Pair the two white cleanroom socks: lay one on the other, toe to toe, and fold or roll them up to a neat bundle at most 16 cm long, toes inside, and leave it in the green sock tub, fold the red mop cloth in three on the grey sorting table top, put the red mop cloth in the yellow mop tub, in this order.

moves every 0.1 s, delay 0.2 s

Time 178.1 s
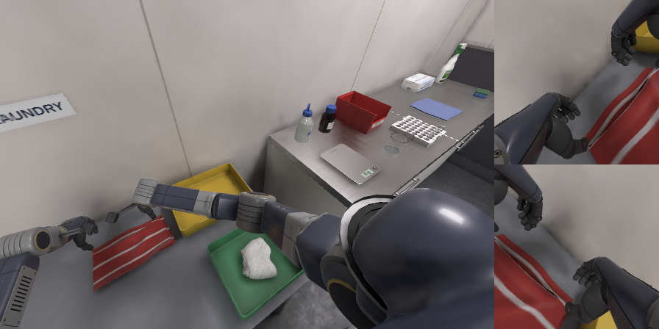C545 R411665348500600500430500572044t515518624i521577625m504576625r488577622l472579609e507610313 L371665323500600500534500406043t515482625i521424625m504424625r487423622l472421610e399619223 E468544

R502499498t500499500 L502500498
R506498491500499501500t500498500i500501500m500501500r500501500l500501500e507503503 L507499492501501500500t500502500i500499500m500499500r500499500l500499500
R512498482501498501500t500496500i500504500m500504500r500504500l500504500 L513498483501503500500t500504500i500497500m500497500r500496500l500496500
R520498469501496501500 L522497470502505501500t500504500i500496500m500496500
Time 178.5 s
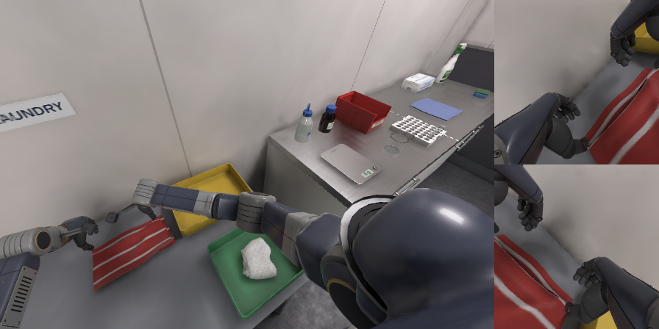C545 R411664347500600500430500571045t515517624i521577625m504577625r488577622l472579609e508611313 L372665322500600500534500406044t515483625i521424625m504423625r487423622l472421610e400620222 E468544

R526496457502494502500t500496500i500503500m500504500r500504500l500503500 L530496459503506501500e526522461
R529496452502493503500t501496500i500504500m500504500r500504500l500504500 L534496454503506501500t500504500i500495500m500496500r500496500l500496500e535523460
R528496453502494502500t501496500 L532496456502506501500i500497500
R521498465501495501500t500497500i500503500m500503500r500503500l500503500 L525497468501505500500t500504500i500496500m500497500r500496500l500496500
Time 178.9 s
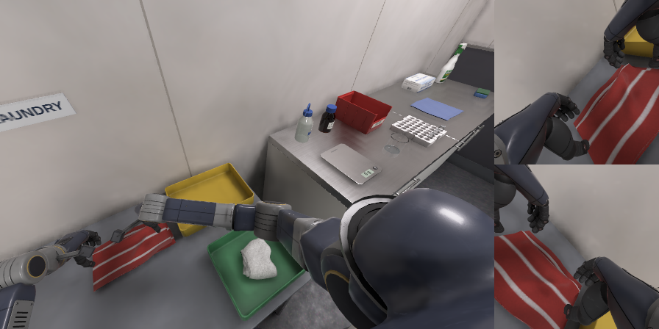C545 R421663330496600503425495566054t515513624i521581625m504582625r488582622l472584609e521621309 L382663306499600505526505404052t515487625i521419625m504419626r487419622l472417610e411630206 E468544

R513499478t500498500 L516498480500504500500
R507501491500498500500e506502499 L507500490
R502500497e502499502 L502501497
hold
